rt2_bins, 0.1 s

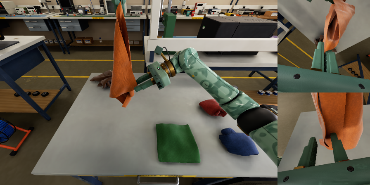R 530 9 995, -19 88 -44, 98 21 -1, 28. L 566 52 1234, 27 0 -96, -52 84 -15, 2. Base. Head 0 43. Camera 197 0 1268, 73 0 -68, 0 -100 0

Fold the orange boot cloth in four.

0 128 128 128 128 128 128 189 128 128 128 128 128 128 254 128 128 128 128 128
